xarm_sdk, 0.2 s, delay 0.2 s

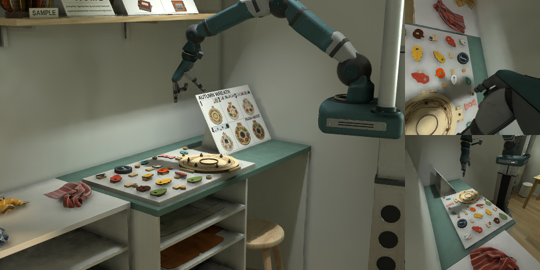R 689 -48 318, -31 -26 -92, 87 31 -38, 71, tips 15 -12 123, 16 105 124, 6 43 79. Base. Camera -126 1932 676, 35 -91 -24, -93 -36 0
arm.set_servo_cartesian([688.7, -47.7, 318.2, -157.5, 7.4, 112.4])
arm.set_gripper_position(633)
arm.move_thumb(15.1, -12.2, 123.0)
arm.move_index(15.6, 105.1, 123.9)
arm.move_middle(6.2, 43.4, 79.1)
base.move(0.0, 0.0, 0.0)

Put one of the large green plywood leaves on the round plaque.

arm.set_servo_cartesian([685.5, -41.2, 309.0, -158.5, 7.5, 110.8])
arm.set_gripper_position(459)
arm.move_thumb(15.2, 2.2, 124.1)
arm.move_index(15.5, 91.9, 125.0)
arm.move_middle(6.2, 43.4, 74.1)
